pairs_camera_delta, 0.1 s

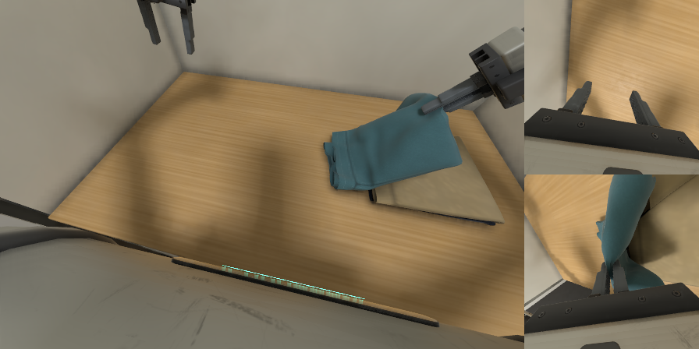R 344 -131 355, -52 36 78, 82 45 34, 8. L -201 -299 394, -17 51 84, 97 25 5, 69. Base. Head 12 57. Camera 411, 0 -54 -84

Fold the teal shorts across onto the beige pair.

R: position x=+28 y=+8 z=-1 rotation rx=-0.1 ry=+0.0 rz=+0.0 grip=-2 | L: position x=+0 y=+0 z=+0 | base forward=+0 left=+0 turn_left=+0.0
